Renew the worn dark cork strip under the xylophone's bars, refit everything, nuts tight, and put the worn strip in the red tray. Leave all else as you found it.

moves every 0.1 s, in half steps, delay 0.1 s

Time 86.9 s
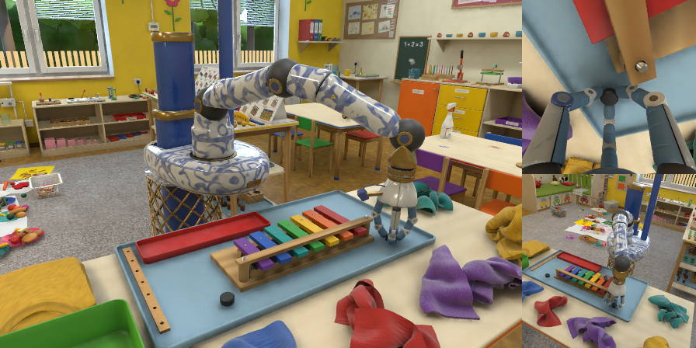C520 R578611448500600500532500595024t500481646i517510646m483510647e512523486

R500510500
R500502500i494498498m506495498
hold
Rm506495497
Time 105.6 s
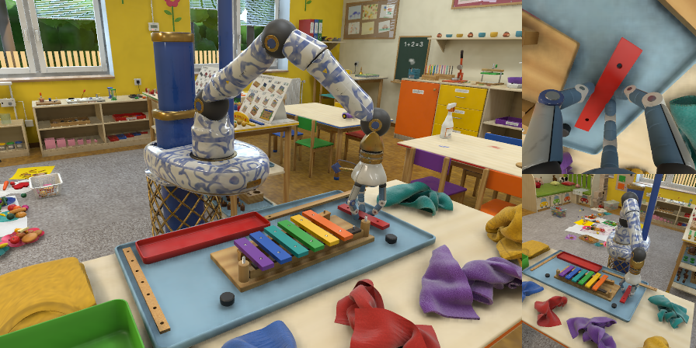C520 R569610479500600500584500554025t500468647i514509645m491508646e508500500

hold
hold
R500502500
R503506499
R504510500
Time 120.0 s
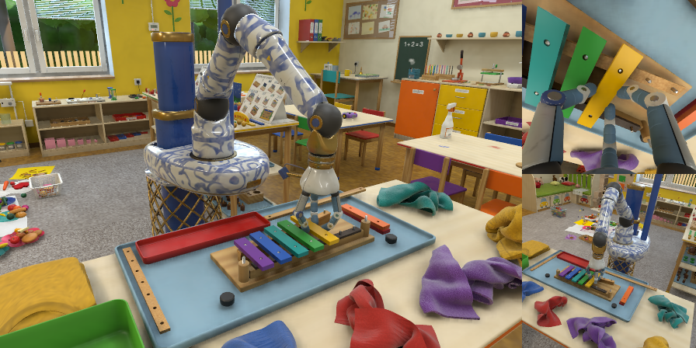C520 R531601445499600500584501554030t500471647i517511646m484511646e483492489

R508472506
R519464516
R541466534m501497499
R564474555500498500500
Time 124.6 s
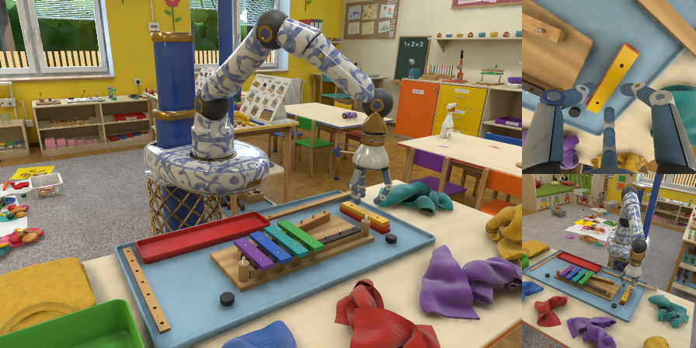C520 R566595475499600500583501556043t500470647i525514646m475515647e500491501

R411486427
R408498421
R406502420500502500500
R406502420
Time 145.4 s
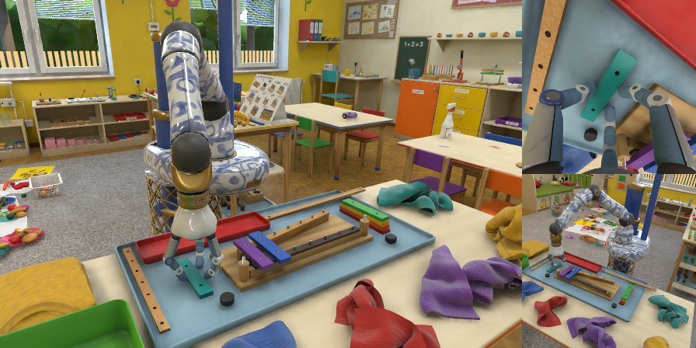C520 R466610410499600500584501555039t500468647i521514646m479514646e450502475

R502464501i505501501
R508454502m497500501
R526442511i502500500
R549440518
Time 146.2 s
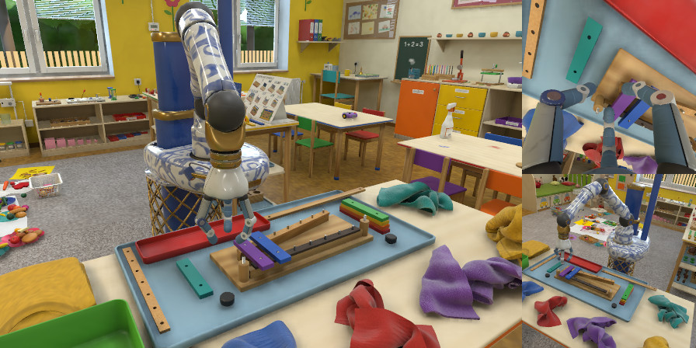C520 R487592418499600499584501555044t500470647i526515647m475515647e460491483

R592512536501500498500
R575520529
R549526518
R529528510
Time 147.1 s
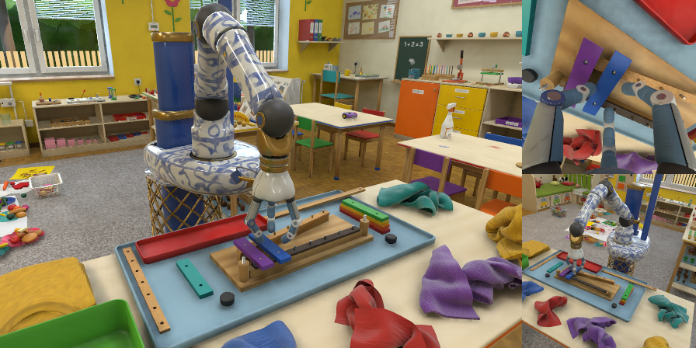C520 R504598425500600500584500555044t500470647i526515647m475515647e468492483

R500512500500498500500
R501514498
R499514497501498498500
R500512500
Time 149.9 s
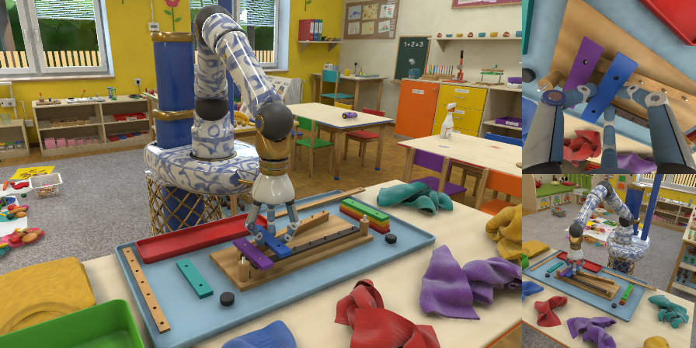C520 R503597424500600500583500556032t500471646i517511646m481512646e467492483

R427478471
R406488463
R396498462i500496500m500497499
R394512461
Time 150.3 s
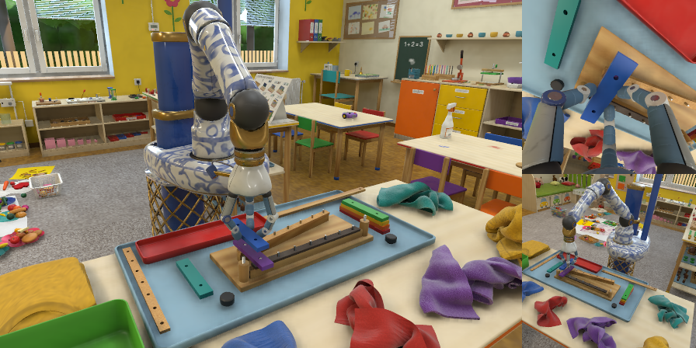C520 R487592418501600500583499556032t500471647i518511646m481512646e458492482

R396524462500502500500
R419544470
R446558479
R472558488499500502500
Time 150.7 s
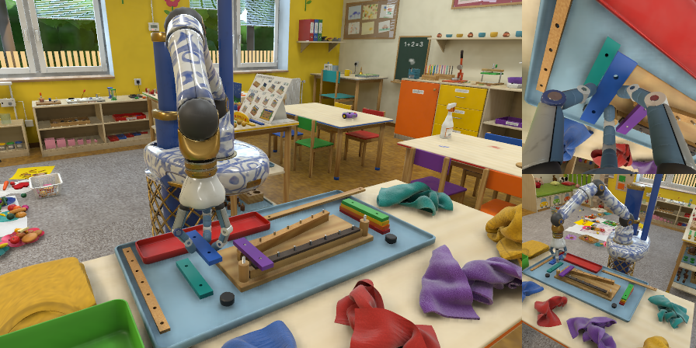C520 R468599410501600501584499555033t500471647i518511646m481512645e450498478

R488546496
R497528501
hold
R500504500
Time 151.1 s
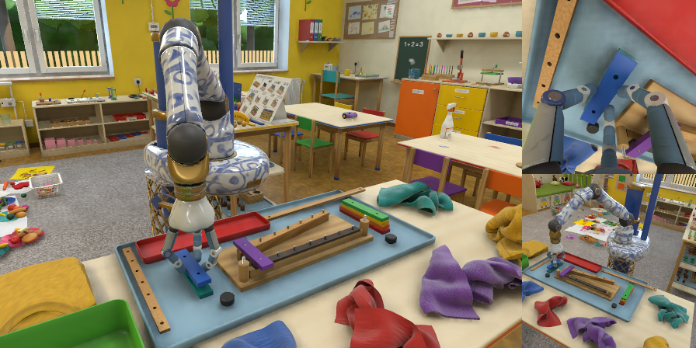C520 R465607409500600501584499555033t500471647i518511646m481512645e449501475

hold
hold
R502504501
R503510499
R503512499
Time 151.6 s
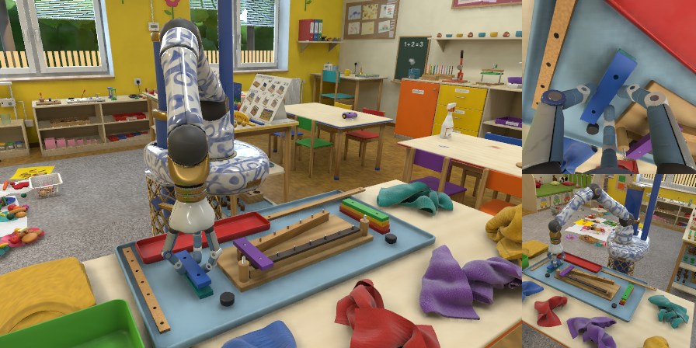C520 R465608409500600500584500555033t500471647i518511646m481512645e450501475

R500512500
R500510500
R500512500
R500512500
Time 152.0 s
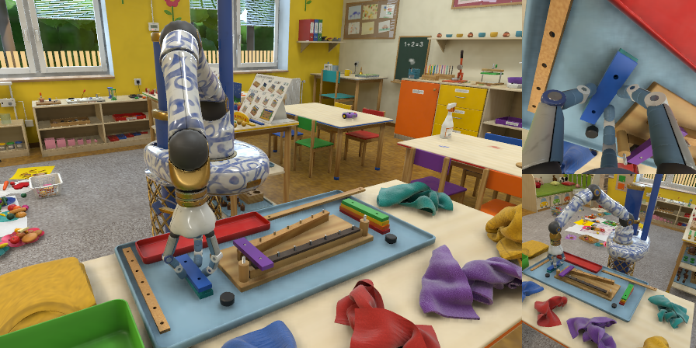C520 R465610409500600500584499555033t500471647i518511646m481512645e450503474

R500510500m499496500
R500502500
hold
hold
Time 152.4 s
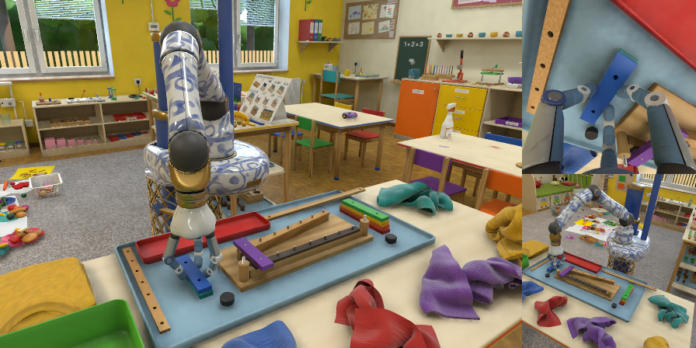C520 R465610409500600501584499555033t500471647i518511646m480511646e450503474

R500502500
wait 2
Rt500503499i500498499m500499499
R502502501t500499500i499500500m500499500
R502500501i501501500m499500500
R502498501t500499500i502501500m498501500
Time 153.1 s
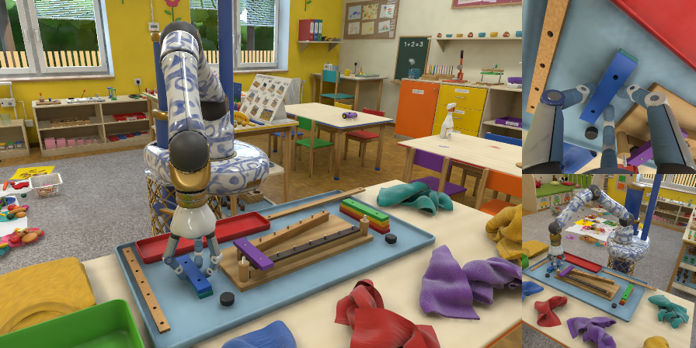C520 R466610409500600500584500555034t500469647i517512646m480511646e450502474

R502494501t500498500i503501500m497501500
R502490501i503501500m497501500
R500482500m498501500
R500476500t500501500i505503501m497502501
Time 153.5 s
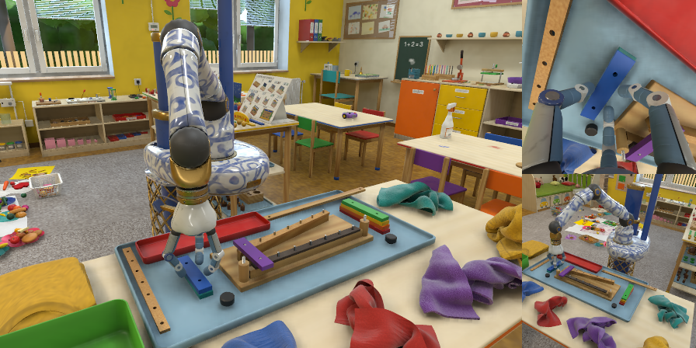C520 R466607409500600500584500555039t500467647i520513646m477512646e450501475

R504466502t500503500i505502501m497502501
R510456503
R533448510
R560448515m499501500
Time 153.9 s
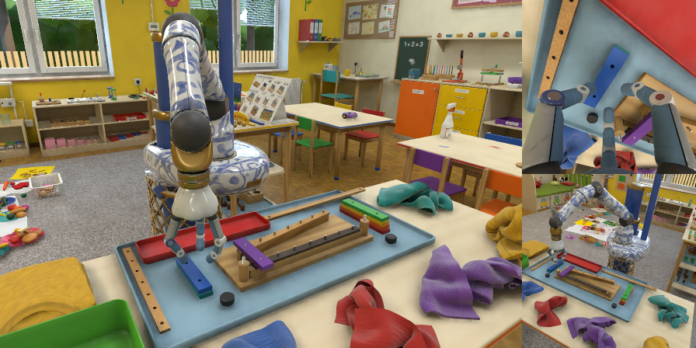C520 R469598410500600500584500555043t500470647i525515647m475514646e451496479

R585464523
R597486525i501500500
R594504523
R581516521
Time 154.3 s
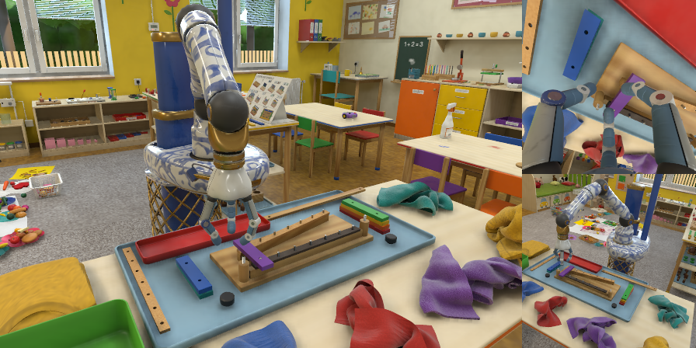C520 R488593415500600500584500555044t500470647i526515647m474515646e460493481

R554526514
R529528508
R512520504498500499500
hold
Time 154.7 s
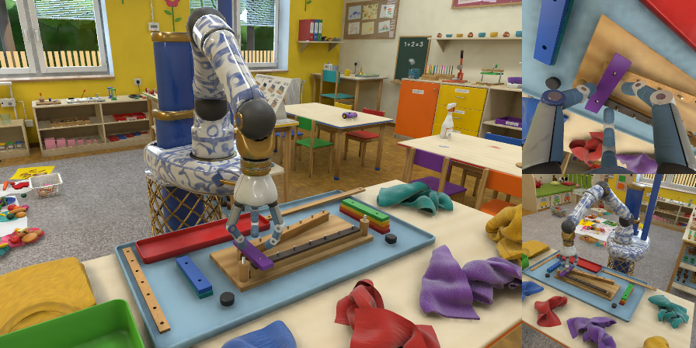C520 R496597418500600500584500555044t500470647i526515647m474515646e465495480

R500502500
hold
hold
R500506500
R498512499501498498500
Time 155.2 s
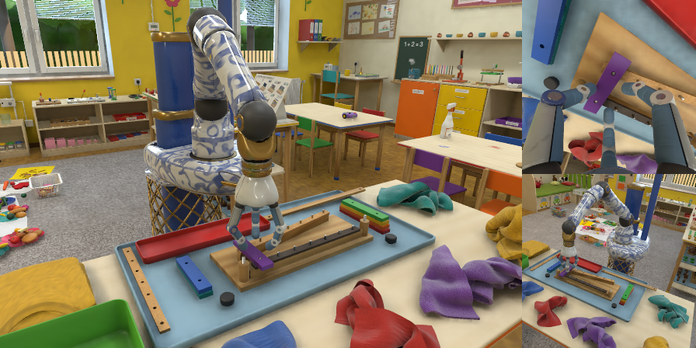C520 R496598418500600500584500555044t500470647i526515647m474515646e464495480

R498514499503498499500
R498514499
R500512500
R499512502
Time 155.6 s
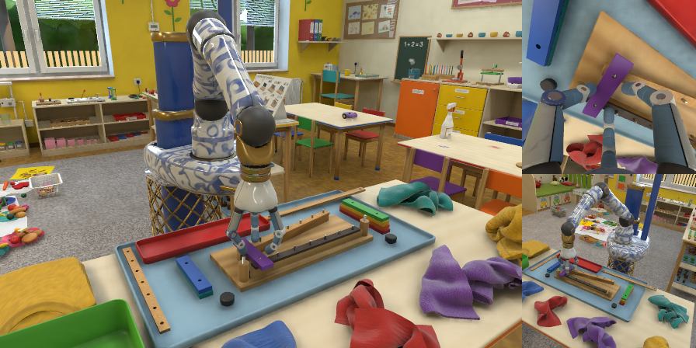C520 R496600417501600501583499556044t500470647i526515647m474515646e464496479

R499512502
R500512500
R500508500
hold
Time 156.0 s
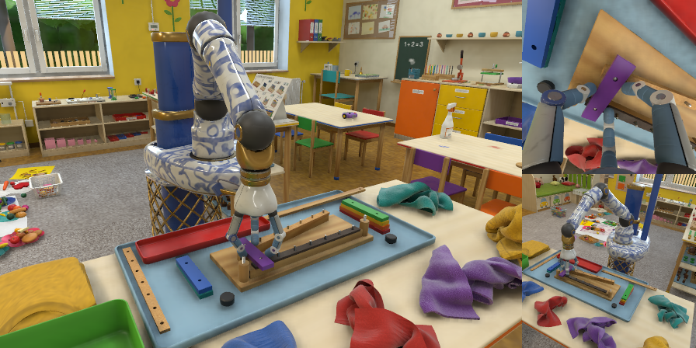C520 R496602418501600501583499556044t500470647i526515647m474515646e464497478

hold
Rt500501500i499500500
Rt500506500i495497500m504498500
hold
Rt500501500i495497500m504498500
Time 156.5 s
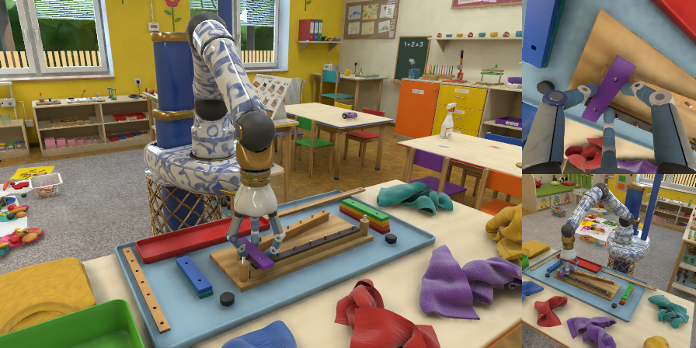C520 R496602418501600501583499556039t500473647i523514647m476514647e464497478

Rt500500499i495496499m499500500
Ri494496499m499500500
Rt500507498i497497498m504497498
Rt500510498i496497498m507496498
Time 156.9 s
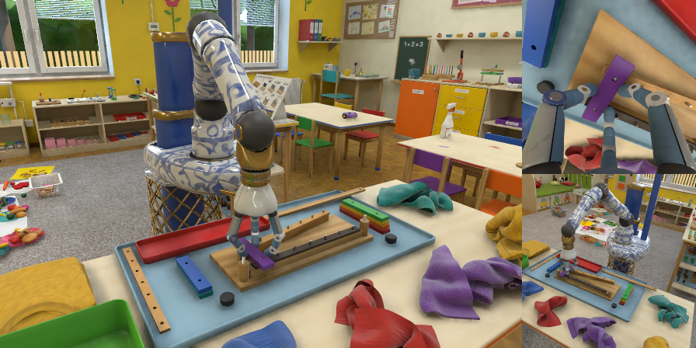C520 R496602418501600501583499556036t500472647i519512647m477514647e464497478

Rt500509498i498497498m506496498
R500500500t500507498i498495498m503497499
R500496500m501496499
R500488500
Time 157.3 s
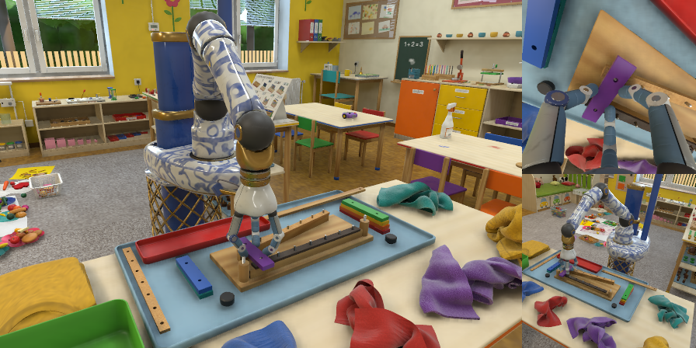C520 R496602418501600501583499556033t500473647i519513646m480513646e464497478

R500482500
R496472500
R488458496i499494499
R463454490
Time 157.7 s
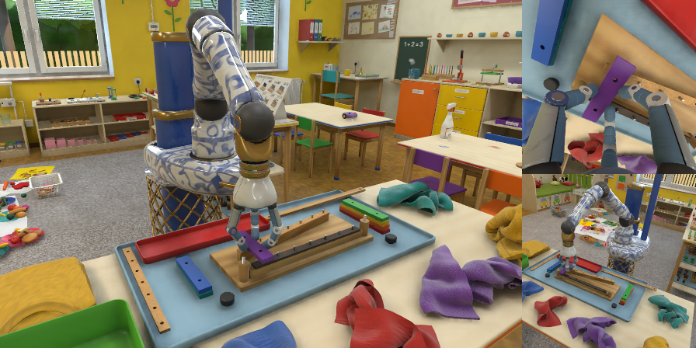C520 R495595417501600501583499556033t500473647i519513646m480513646e463494481

R429464481m500496500
R401482474
R389504470
R403534475
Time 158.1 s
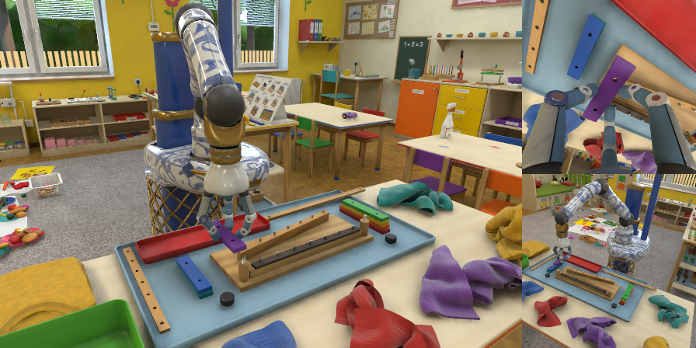C520 R476590412501600501583499556034t500473647i519513646m480513646e454493481

R429560481i499495499m500495499
R459564488
R482554495
R494534499
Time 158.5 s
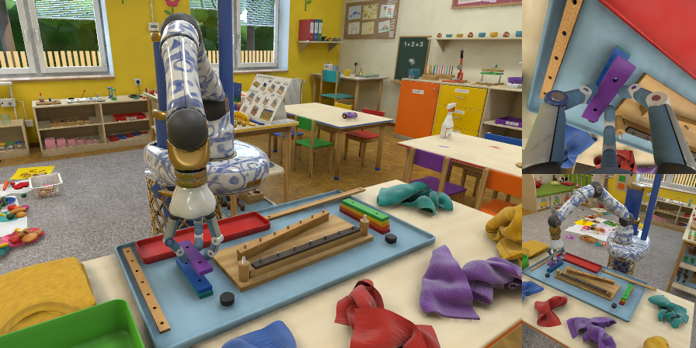C520 R465602409501600501583499556034t500473647i519513646m480513646e449499477

hold
R500504500
hold
hold
R500504500
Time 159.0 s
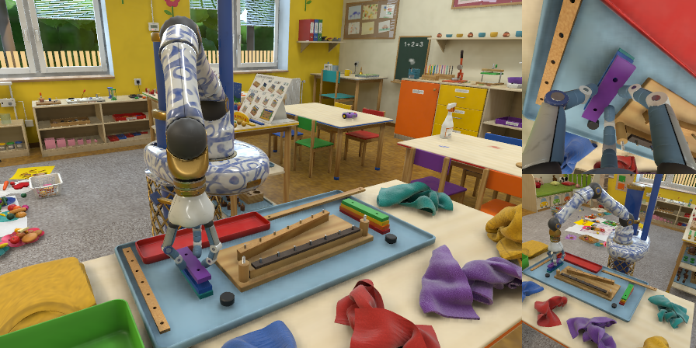C520 R465604409501600501583499556034t500473647i519513646m480513646e449500476

R500508500
R500512500
R499512502
R499510502
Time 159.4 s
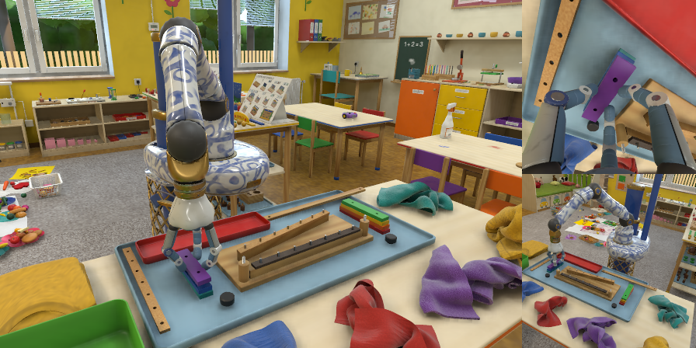C520 R465606409501600501583499556034t500473647i519513646m480513646e449501476

R500510500
R500512500
R502512501
R502508501
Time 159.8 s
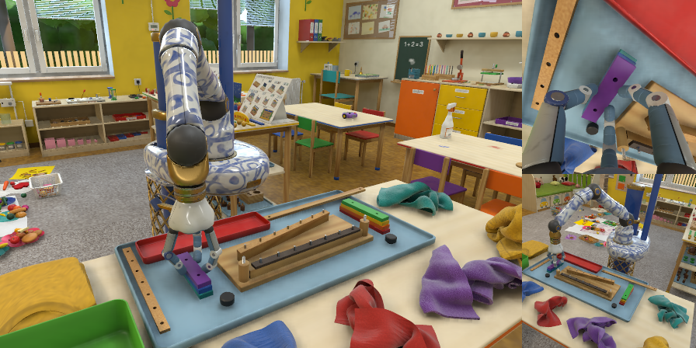C520 R465607409501600501583499556034t500473647i519513646m480513646e449501475

R500502500
hold
hold
hold
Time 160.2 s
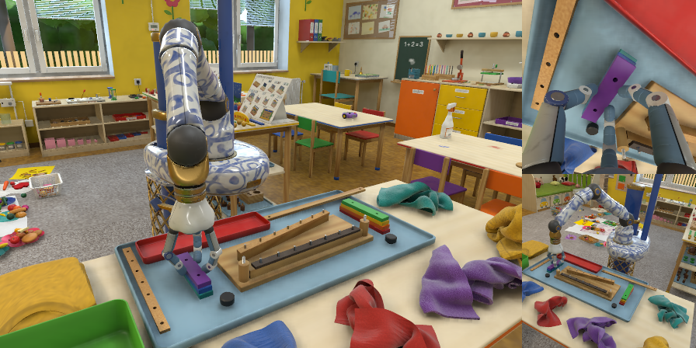C520 R465607409501600501583499556034t500473647i519513646m480513646e449501475

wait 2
R502502501t500505498i499496499m499497500
Rt500502500i500499500m500499500
R502500501t500499500i501500500m499500500
R502500501t500499500i502501500m499501500
R502496501t500498500m498501500
R502490501t500498500i503501500m497501500
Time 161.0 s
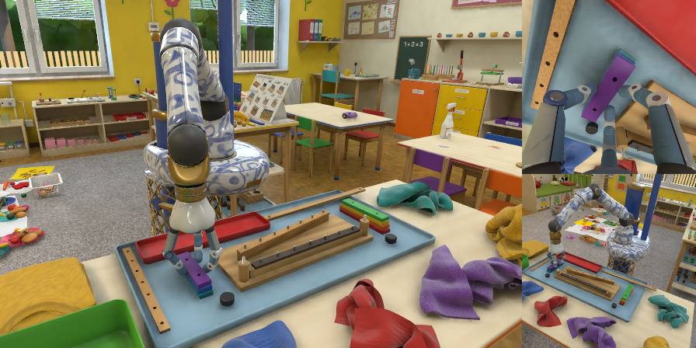C520 R466607410501600501583499556037t500471648i520513646m479513646e450501475

R500482500i502501500
R500474500t500500499i503501500
R507462504500504500500t500501499m498500500
R520456506500514500500t500502499i502500500
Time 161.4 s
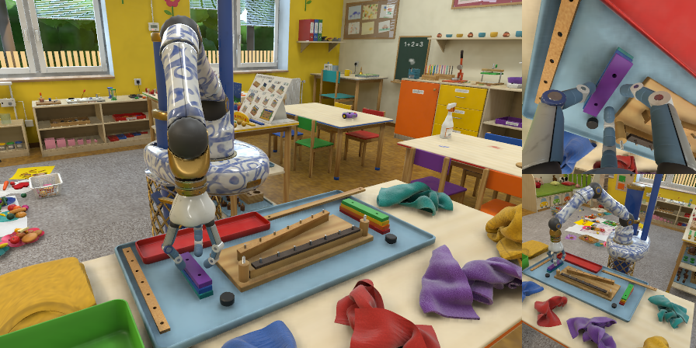C520 R466602410501600501583499555041t500469647i523515646m476514646e450498478

R549456514500534500500
R578464522500554500500i501500500
R604478529500570500500
R616492533500580500500
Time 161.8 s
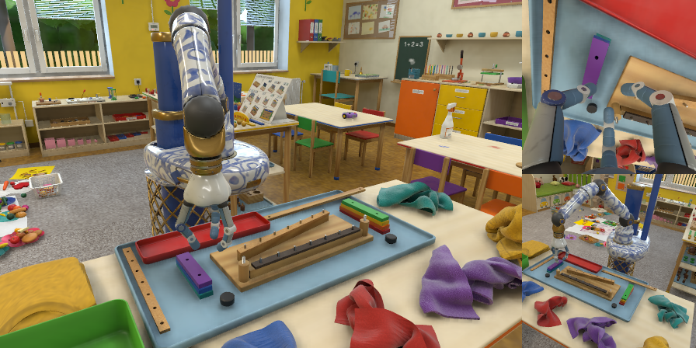C520 R478593413501600500596499528042t500471647i525515646m475514646e460492482

R618500533500586500500
R619500534500590500500
R618504533500588500500
R614506532500584500500
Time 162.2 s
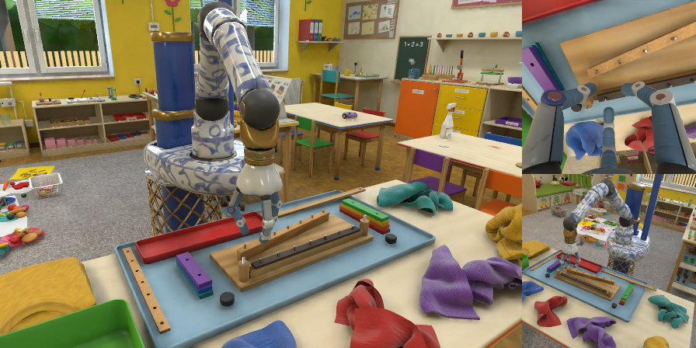C520 R504592421500600499594500465042t500471647i525515646m475514646e477492486

R603514528500576500500
R586522524501568498500
R556530518501550498500
R529530508500530500500
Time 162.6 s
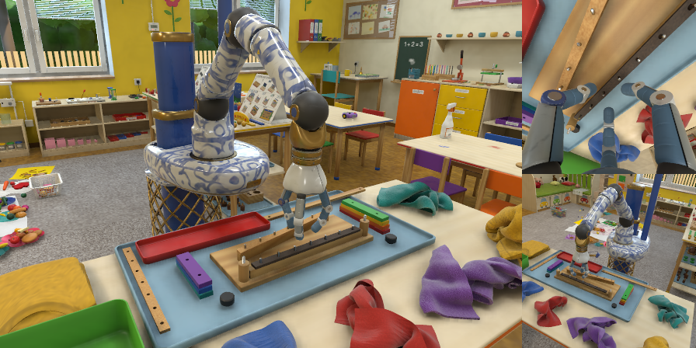C520 R524595427500600500563500422042t500471647i525515646m475514646e489496488

R510522503498514499500
hold
hold
R500502500
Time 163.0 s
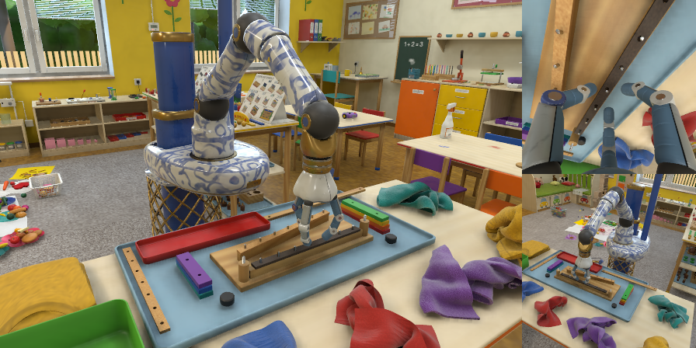C520 R526599427500600499555500417042t500471647i525515646m475514646e491497488

hold
R500508500
R500512500
R502514501503500499500
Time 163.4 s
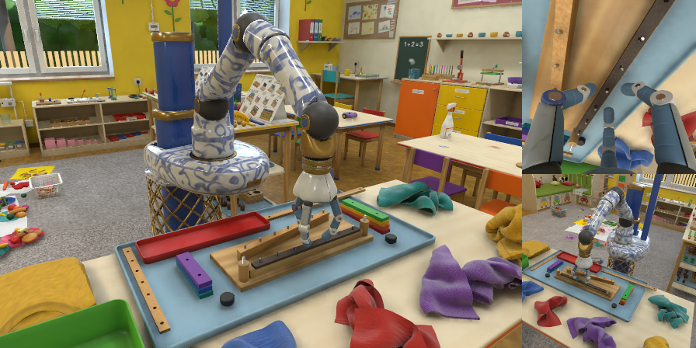C520 R526600427500600499555499417042t500471647i525515646m475514646e491497488

R502514501
R502514501
R503512499
R500512500
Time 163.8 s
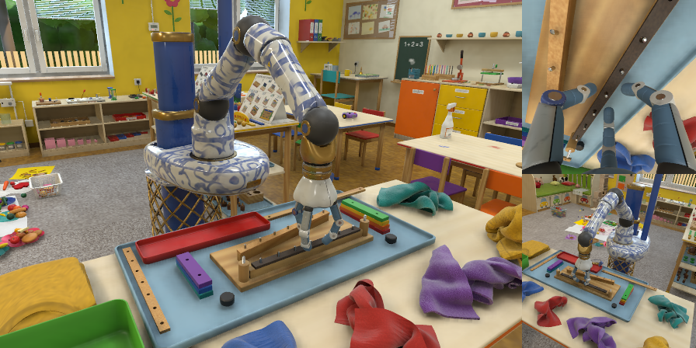C520 R527602427500600501555500417042t500471647i525515646m475514646e491499486

R500514500
R500514500
R500512500500498500500
hold
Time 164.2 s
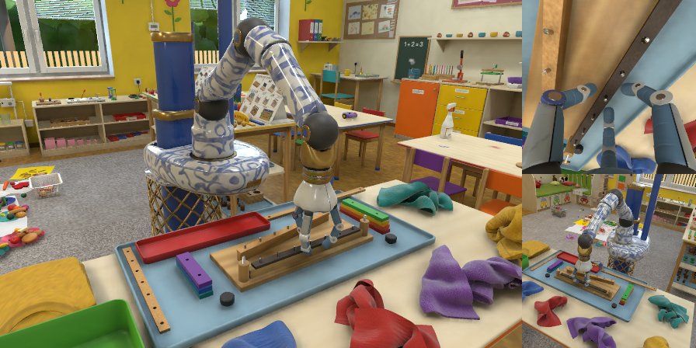C520 R527605427500600501556500417042t500471647i525515646m475514646e492500486

R500504500
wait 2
Rt500503500i498498500m502499500
Rt500505500i496497500m507496500
Rt500505500m508496500
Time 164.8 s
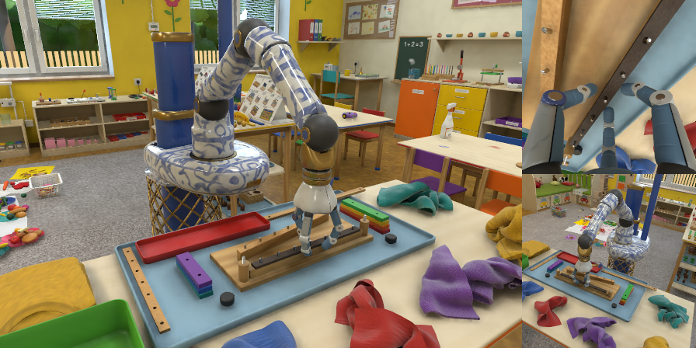C520 R527605427500600501556500417037t500473647i523513646m477513646e492500486

Rt500505500i496498500m504498500
Rt500505500i496498500m503498500
Rt500504500i496498500
Rt500502499i497498499m503498499
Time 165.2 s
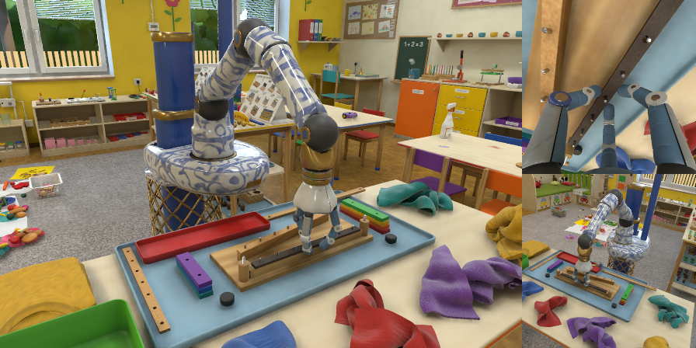C520 R527605427500600501556500417027t500479647i519511647m482510647e492500486

Rt500504498i496497498m506497498
hold
R500498500t500505498i496497498m505496498
R500494500m502496499
R500488500i498497499
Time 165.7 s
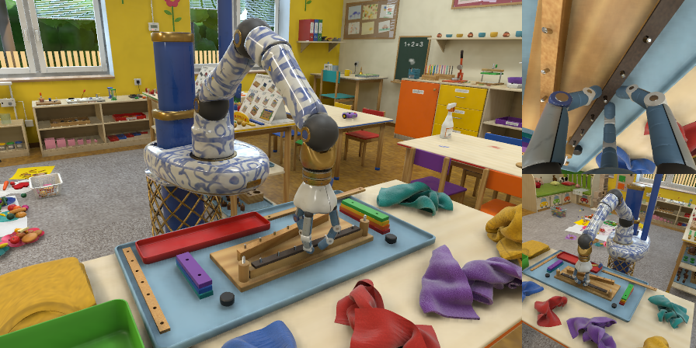C520 R527604427501600501556500417022t500479646i516510645m486510646e492500486

R499486502
R499482502
R499476502
R495462502
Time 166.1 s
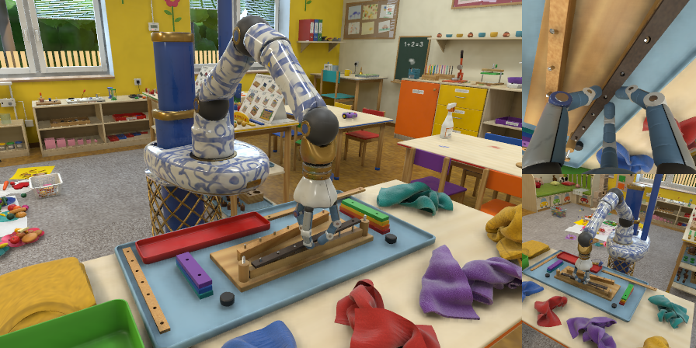C520 R527601427501600501556500417022t500479646i516510645m485510646e491497487

R484450505t500505498i500497500m502495498
R458446517500502500500
R428450526
R402468533t500502500i497498499m503500500
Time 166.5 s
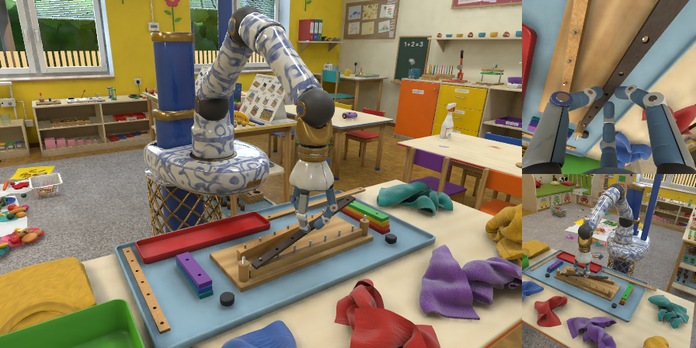C520 R521590430501600500555500417017t500483645i516508645m487506644e484488493

R390488535m502501500
R410498530502502501500t500497502i501502501m496504502
R456502516
hold
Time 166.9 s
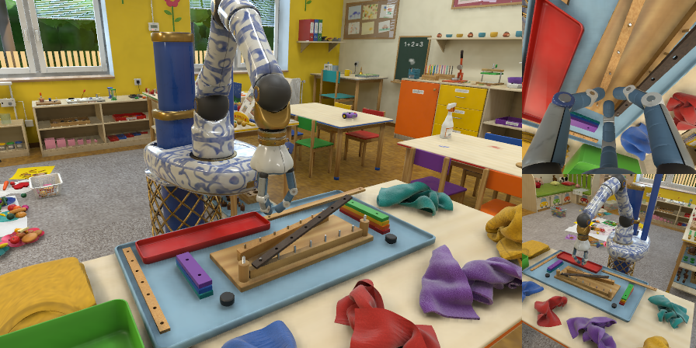C520 R501587436501600500555499416017t500483646i515508645m486507645e476481499

hold
hold
R516492495502498496500t500498500i502501500m498502500
R536484487505496494500t500492500i507504500m493504500
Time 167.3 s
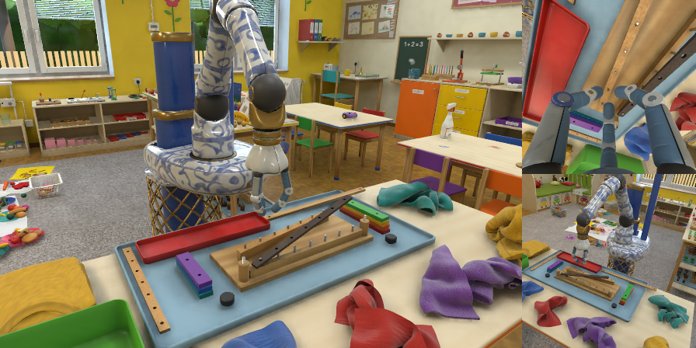C520 R501587436501600501555500416021t500481646i516509646m484509646e476481498

R557488477510494489500t500492500m493504500
R574498470514492485500
R576510470516490481500
R570520473516490481500
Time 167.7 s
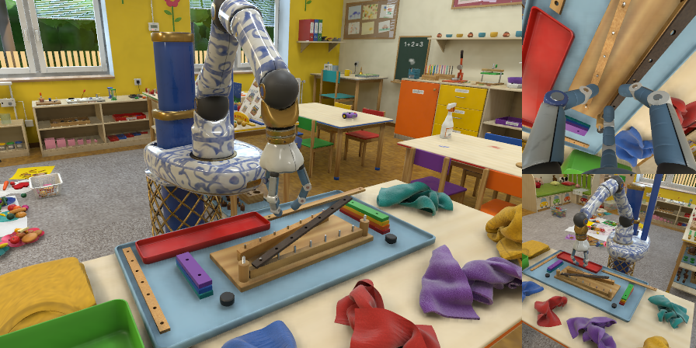C520 R515584431509599509559502419037t500473646i522513646m477513646e479489490

R548528482512492486500
R523532490508494488500
R508522497
hold
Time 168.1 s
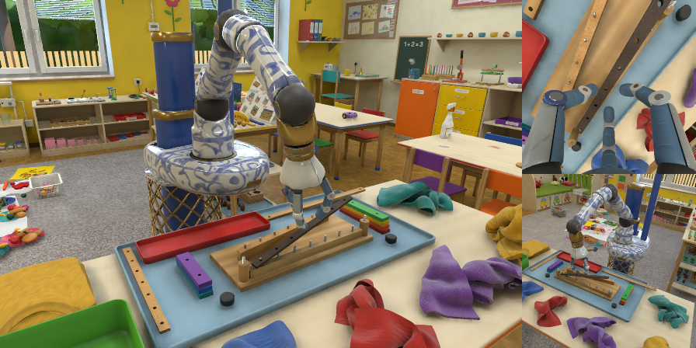C520 R524590428518597519564503423038t500473646i523513646m476513646e480497482

hold
hold
hold
R500506500
R500512500
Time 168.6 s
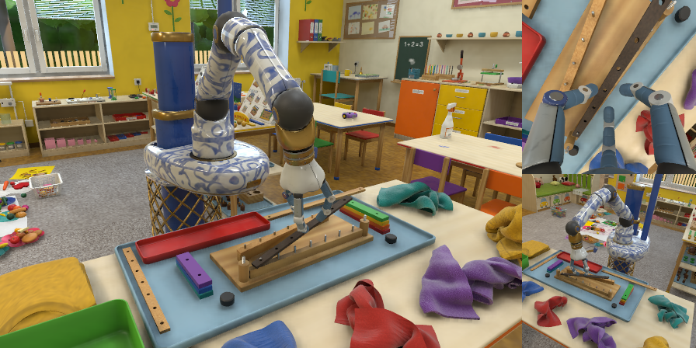C520 R524590428518597518564503423038t500473646i523513646m476513646e480497482

R501514503
R501514503497500501500
R500514500
R500512500
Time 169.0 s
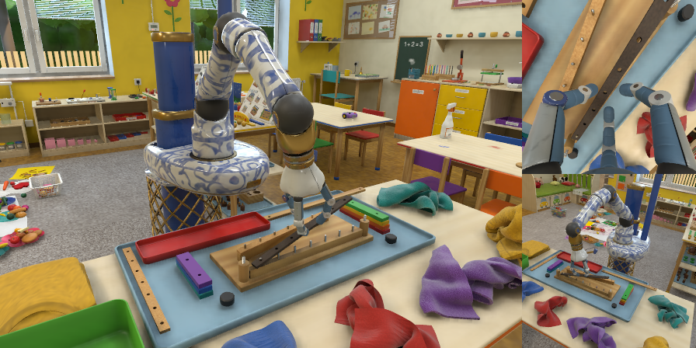C520 R524592428518597517564502423038t500473646i523513646m476513646e480497482

R501514503
R503514504
R504512502
R502510501
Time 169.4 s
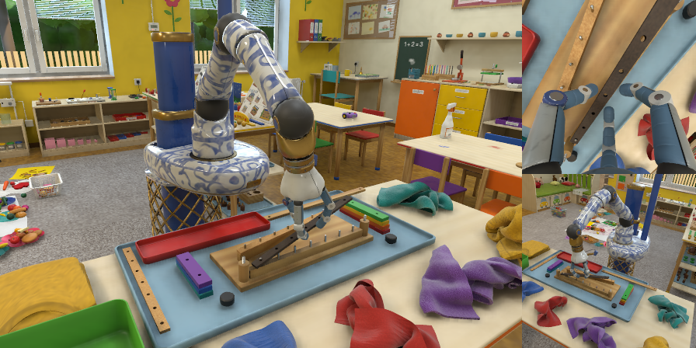C520 R524595429518597517564502423038t500473646i523513646m476513646e481498482

hold
hold
hold
Rt500505500i497498500m504498500
hold
